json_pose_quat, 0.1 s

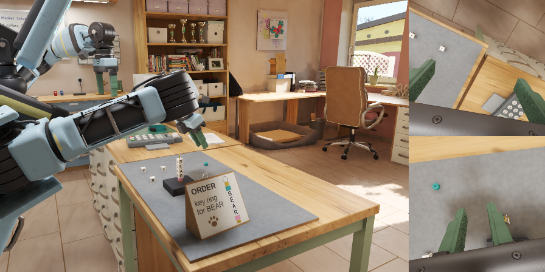R 649 -115 136, 49 -5 -87, -9 -100 0, 28. L 458 196 307, 0 0 -100, 0 100 0, 110. Base. Camera -3 -913 425, 62 74 -25, 77 -64 -1
{"right": {"position": [0.649, -0.115, 0.136], "rotation": [0.013, 0.967, -0.041, 0.252], "gripper": 0.028}, "left": {"position": [0.458, 0.196, 0.307], "rotation": [0.000, 0.000, 1.000, 0.000], "gripper": 0.110}, "base": [0.000, 0.000, 0.000]}

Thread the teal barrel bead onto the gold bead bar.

{"right": {"position": [0.691, -0.084, 0.117], "rotation": [0.010, 0.966, -0.024, 0.256]}}
